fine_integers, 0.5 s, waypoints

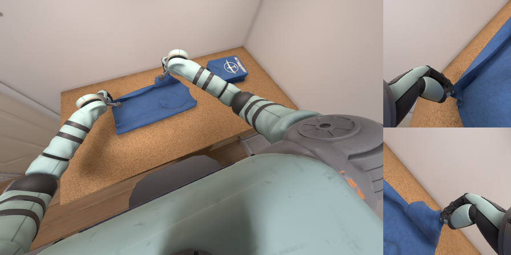R 628 -127 917, 24 0 -97, 97 8 24, 0, tips 15 38 103, 18 48 106, 4 39 102. L 612 194 841, 23 1 -97, -97 -4 -23, 0, tips 15 -38 102, 19 -49 105, 6 -44 104. Base. Camera 93 -25 1396, 38 -19 -91, -38 -92 3
62837,-12697,91661,20008,21695,2470,0,1536,3793,10277,1834,4799,10614,417,3913,10178,61207,19358,84054,-21373,20478,-2380,0,1521,-3773,10215,1880,-4919,10547,632,-4429,10388,0,0,0

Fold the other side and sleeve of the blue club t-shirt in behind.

62671,-12808,91910,20068,21547,2599,0,1838,6961,8164,1531,2021,9090,421,3332,9796,61113,19377,84235,-21206,20499,-2451,0,1825,-6737,8296,1576,-2315,9140,451,-3482,9855,2,9,1
